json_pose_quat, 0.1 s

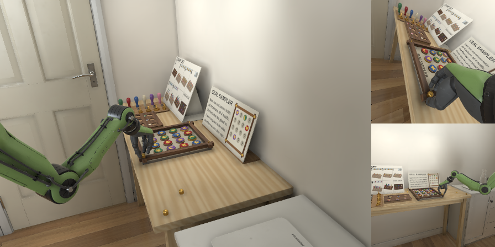R 625 -125 50, 0 0 -100, 100 9 0, 25, tips 15 27 124, 24 66 125, 6 67 126, -10 40 61. Base. Camera -78 -804 561, 77 51 -39, 53 -85 -7
{"arm": {"position": [0.625, -0.125, 0.050], "rotation": [0.001, -0.674, -0.738, 0.002], "gripper": 0.025, "thumb": [0.015, 0.027, 0.124], "index": [0.024, 0.066, 0.125], "middle": [0.006, 0.067, 0.126], "ring": [-0.010, 0.040, 0.061]}, "base": [0.000, 0.000, 0.000]}

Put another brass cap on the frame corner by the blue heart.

{"arm": {"position": [0.625, -0.126, 0.050], "rotation": [0.001, -0.675, -0.738, 0.003], "gripper": 0.026, "thumb": [0.015, 0.026, 0.124], "index": [0.024, 0.067, 0.125], "middle": [0.006, 0.068, 0.126], "ring": [-0.010, 0.040, 0.065]}}
